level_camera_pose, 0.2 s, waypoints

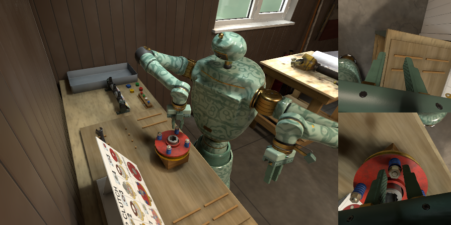R 75 661 752, 1 100 0, 100 -1 6, 28. L 405 612 427, -10 94 -33, -88 -24 -42, 32. Base. Camera 832, 3 61 79, 100 -5 0
R519665438501600500600499506028 L601653357490594467412476458032 B500500500

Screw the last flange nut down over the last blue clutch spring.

R519665438500600501584499554028
